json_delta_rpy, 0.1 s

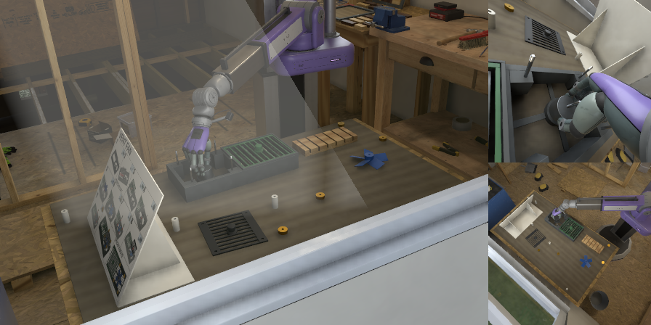R 589 -546 56, 2 1 -100, 82 -57 1, 39, tips 14 19 122, 24 75 123, 5 72 123, -8 29 64, -17 31 57. Base. Camera 2057 -757 870, -85 20 -48, 27 96 -7

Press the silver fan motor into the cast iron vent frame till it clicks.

{"arm": {"grip": 0.26}}
